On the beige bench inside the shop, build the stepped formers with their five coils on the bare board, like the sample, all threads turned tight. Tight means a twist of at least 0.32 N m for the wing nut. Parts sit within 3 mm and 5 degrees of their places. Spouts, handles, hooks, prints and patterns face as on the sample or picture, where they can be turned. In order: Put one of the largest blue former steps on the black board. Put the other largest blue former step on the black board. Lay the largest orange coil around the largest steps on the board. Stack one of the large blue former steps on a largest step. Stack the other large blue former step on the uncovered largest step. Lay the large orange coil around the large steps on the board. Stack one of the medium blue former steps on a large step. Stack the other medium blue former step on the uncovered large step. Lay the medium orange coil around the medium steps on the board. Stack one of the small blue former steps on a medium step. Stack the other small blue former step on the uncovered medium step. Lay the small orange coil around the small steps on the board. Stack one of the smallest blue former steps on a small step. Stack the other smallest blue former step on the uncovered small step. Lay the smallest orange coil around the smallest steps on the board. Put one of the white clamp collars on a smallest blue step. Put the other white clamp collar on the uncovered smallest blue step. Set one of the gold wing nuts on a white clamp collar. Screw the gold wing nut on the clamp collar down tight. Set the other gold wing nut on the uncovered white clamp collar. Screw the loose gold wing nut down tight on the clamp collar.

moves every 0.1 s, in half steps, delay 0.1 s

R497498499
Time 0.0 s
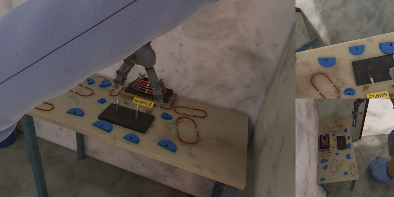C530 R501602433499600499420500561152t500408677i515590678m485590678e531485332

B501501504
B504505514
B507511526
B510516539
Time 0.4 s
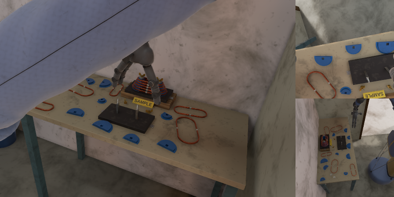C530 R499602436499600500419499559152t500408677i515590678m485590678e530485337

B513520550
B515524560
B516527567
B517528571
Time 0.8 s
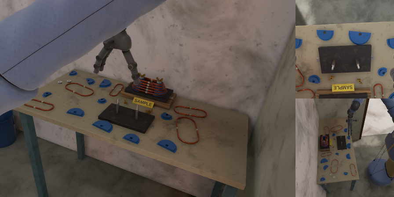C530 R479602467499600499411500546152t500408677i515590678m485590678e524485372

B518529573
B518530574
B517528570
R496496497 B516525564
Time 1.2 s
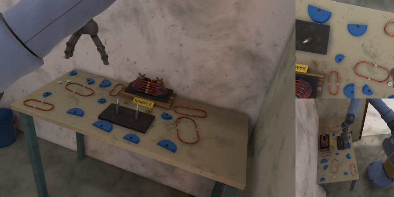C530 R436602508500600499403500523152t500408677i515590678m485590678e506485421

B514522556
B511519546
B509514534
B506508521
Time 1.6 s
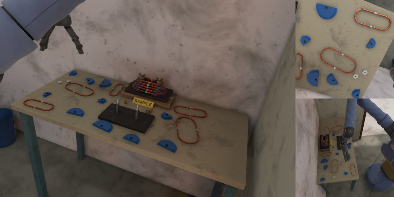C530 R406602526500600499400500509152t500408677i515590678m485590678e485485456

hold
hold
hold
hold
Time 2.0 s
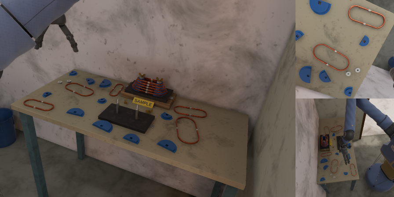C530 R399602530500600499400500505152t500408677i515590678m485590678e480485463

hold
hold
hold
hold
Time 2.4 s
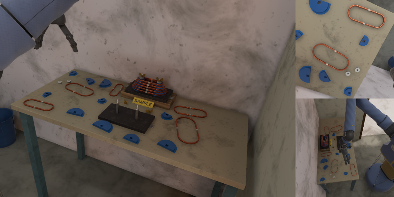C530 R398602530500600499400500505152t500408677i515590678m485590678e480485464

hold
R496490497e501498502
R497480499e501488502
R497470499e504476503
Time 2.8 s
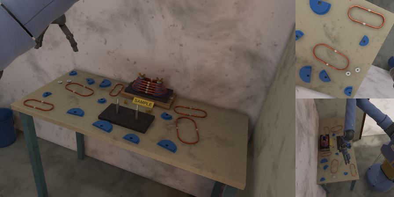C530 R399601530500600499400500505152t500408677i515590678m485590678e480485463

R496462497e504468503
R496452497e503462501
R498444496e503458496
R498448496e504460498
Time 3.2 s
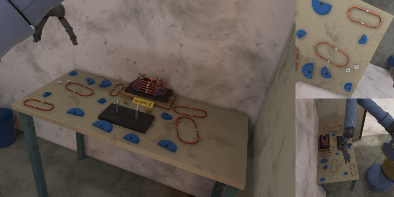C530 R398591530500600499400500505152t500408677i515590678m485590678e480477463

R496454497e503462501
R497456499e501464502
R497458499e503466501
R498462496e504468503
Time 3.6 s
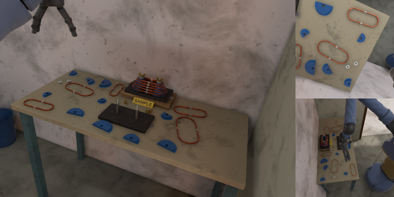C530 R398581530500600499400500505152t500408677i515590678m485590678e480467463

R498460496e504466503
R496456497e503464501
R496458497e503466501
R497460499e504468503
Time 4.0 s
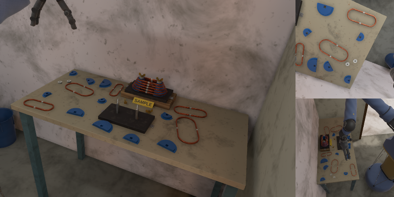C530 R398573530500600499400500505152t500408677i515590678m485590678e480458463

R499460498e504466503
R498456496e503462501
R496454497e503462501
R496456497e503464501
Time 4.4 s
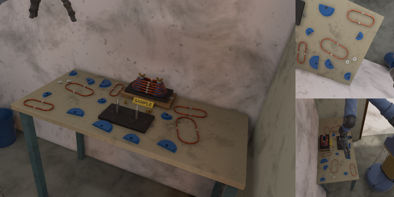C530 R399564530500600499400500505152t500408677i515590678m485590678e480450463

R496458497e503466501
R496460497e504468503
R496462497e504468503
R499468498e505468504
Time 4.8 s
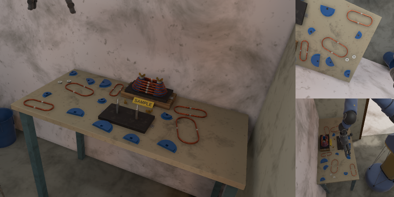C530 R398555530500600499400500505152t500408677i515590678m485590678e480441463

R498478496e505476504
R496488497
hold
hold
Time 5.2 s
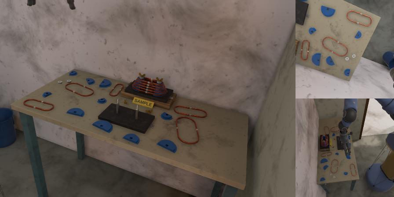C530 R398552530500600499400500505152t500408677i515590678m485590678e480435464

hold
hold
R504514503t500507500i500494500m500494500
R511536512t500512500i500488500m500488500
R523566526500502500500t500511500i500489500m500489500
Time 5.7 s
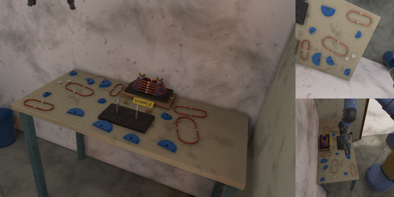C530 R399553531500600499400500505152t500410677i515589678m485589678e480436464

R533592537500506500500t500509499i500490499m500490499e512552532
R539610540500506500500t500507500i500489500m500489500e512560536
R540616542502506499500t500506500i500489500m500489500e513570538
R543618543502506499500t500506500i500488500m500488500e513574538
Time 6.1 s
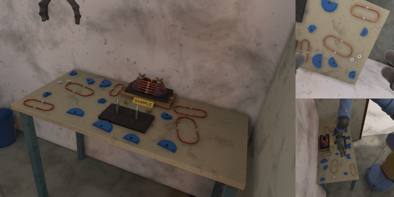C530 R406573538500600498400500508126t500424677i515573678m485573678e482446471

R543618543502506499500t500507500i500489500m500489500e511574537
R541618544504506500500t500507500i500489500m500489500e508576536
R542620546504506500500t500508500i500488500m500488500e504578537
R542620546503506501500t500508500i500488500m500488500e499578537
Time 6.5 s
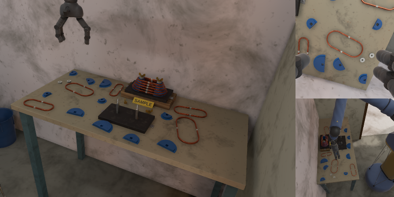C530 R415596547500600498401500512107t500431677i515561678m485561678e483462480

R542620546502506499500t500509500i500488500m500488500e496578536
R543618547t500509500i500495500m500495500e494580535
R545614551t500509500i500495500m500495500e487582536
R544608558t500509500i500496500m500496500e481580537
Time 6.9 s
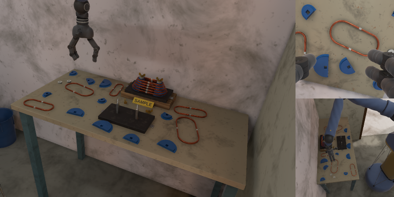C530 R426627559500600498401500516081t500443677i515546678m485546678e481478488

R542600562t500511500
R535580558t500506499i500494499m500494499e484588529
R528556553i500499500m500499500e497590515
R520532542t500505499i500497499m500497499e503572505
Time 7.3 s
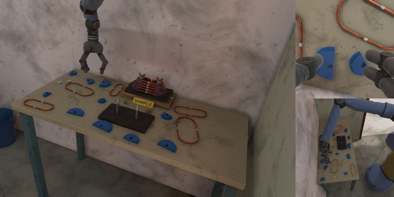C530 R434647570500600497401500516067t500453677i515543678m485543678e476496496

R511516526t500502500i500502500m500502500e504554503
R502502512e499536503
Re499514503
hold
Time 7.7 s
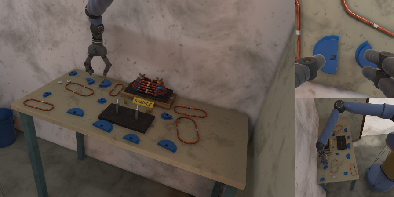C530 R439654579500600499401500516062t500457676i515541678m485541678e477507497

hold
hold
R499498498
R504502500
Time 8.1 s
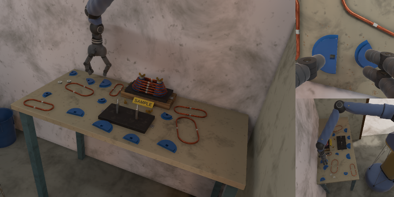C530 R438655579500600499401500516063t500456676i515542678m485542678e477507496

R514510501500502500500e510538497
R531524504e511552492
R547540507503504501500e508544494
R542544507
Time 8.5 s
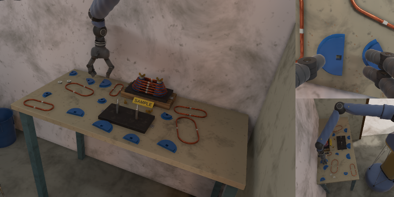C530 R442658579500600499401500517063t500456676i515542678m485542678e479512495

R529540507
R514534501
R503522501
R498512496
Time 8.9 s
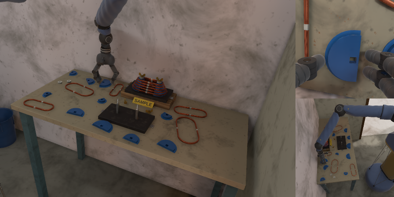C530 R450669581499600499402500518063t500456676i515542678m485542678e479519495

R498502496502502499500
hold
hold
hold
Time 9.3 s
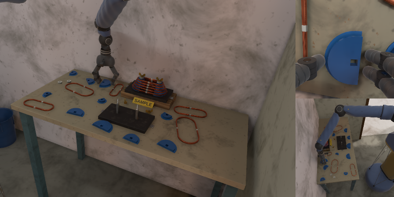C530 R450670581500600500402500519063t500456676i515542678m485542678e479520495

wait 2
R495494498
hold
R496494497
hold
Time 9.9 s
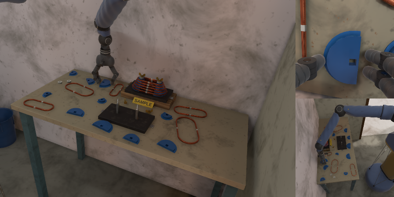C530 R449670581500600500402500519063t500456676i515542678m485542678e479520495

hold
Ri500499500m500499500
Rt500505500i500495500m500495500
hold
Rt500505500i500495500m500495500
Rt500505500i500495500m500495500
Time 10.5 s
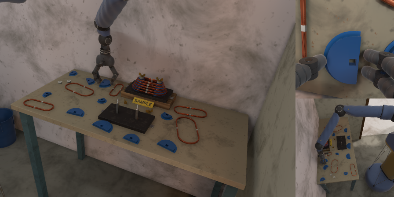C530 R449670581500600500402500519057t500460676i515539678m485539678e479520495

Rt500505500i500495500m500495500
Rt500505500i500495500m500495500
Rt500502500i500498500m500498500
Rt500508498i500495499m500495499
Rt500513497i500491498m500491498
Rt500514496i500490497m500490497
R497490495t500511497i500491498m500491498
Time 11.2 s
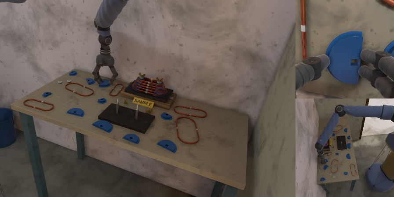C530 R449669581500600500402500519048t500464676i515535678m485535678e479520495

R495480491t500507499i500494499m500494499
R498470470t500504500i500496500m500496500
R499464439t500502500i500498500m500497500e540474470
R516456410t500503500i500497500m500497500
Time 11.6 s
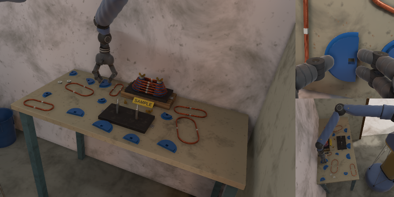C530 R449667579500600500402500519036t500471675i515529677m485530677e482517493

R533452399t500502501i500498501m500498501
R526470434t500502501i500497501m500497501
R508488477t500502501i500496501m500496501
Rt500504500i500495500m500495500
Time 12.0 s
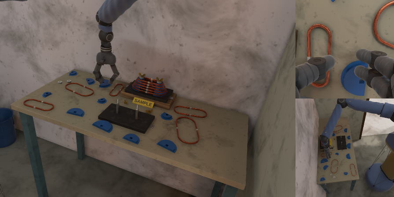C530 R454658560500600501402499519032t500473676i515527678m485527678e496510480

Rt500504500i500495500m500495500
R498496496500500500500t500504500i500495500m500494500
Rt500504500i500495500m500495500
Rt500504500i500495500m500494500
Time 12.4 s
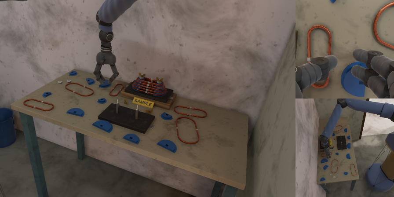C530 R454658561500600500402500519021t500477676i515521678m485521678e496510480

Rt500504500i500495500m500494500
Rt500504500i500495500m500495500
Rt500504501i500495500m500494500
Rt500504501i500495500m500494500
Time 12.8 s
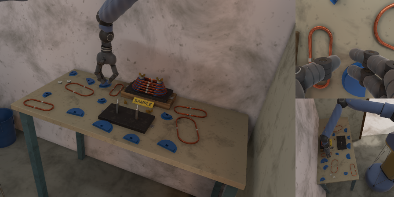C530 R454658560500600500402499519010t500482676i515516678m485515678e497510479

Rt500505500i500494500m500494500
R499496498t500506500i500494500m500495500
R495496503t500492500i500509500m500511500
R487496514500498500500t500482500i500520500m500521500
